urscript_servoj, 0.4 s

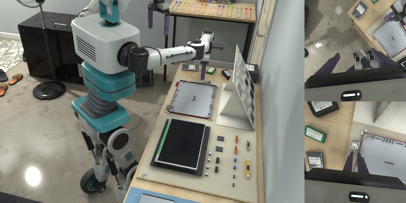R joints 85 12 -96 44 -88 81 -96, 617 -143 61, 0 0 -100, -78 -63 0, 16. L joints 116 27 -96 85 -67 98 -121, 475 119 313, 0 0 -100, 0 -100 0, 128. Torso joints 391. Base. Camera -660 -1162 1003, 53 62 -58, 77 -64 1
servoj([1.4796, 0.2064, -1.6832, 0.7755, -1.5440, 1.4155, -1.6817]) # right
rq_move(223) # right
servoj([2.0305, 0.4680, -1.6680, 1.4893, -1.1703, 1.7151, -2.1100]) # left
rq_move(0) # left
set_torso([0.391])
set_base([0.000, 0.000, 0.0000])

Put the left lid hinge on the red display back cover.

servoj([1.5022, 0.2222, -1.6722, 0.7367, -1.5335, 1.4439, -1.7909]) # right
servoj([2.0300, 0.4666, -1.6683, 1.4871, -1.1705, 1.7153, -2.1107]) # left
set_base([0.000, 0.000, -0.0002])
